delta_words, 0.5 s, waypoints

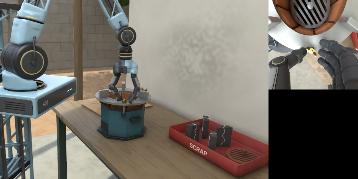R -25 352 1182, 3 100 0, 100 -3 0, 31, tips 0 -30 176, 30 25 178, 0 25 178, -30 25 178. Base. Camera 576, 1 26 97, 100 -5 0

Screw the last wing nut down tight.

R left 6 down 1 near 1 ccw 2 close 9t500506500i500495499m500496499r500495500 B500500501
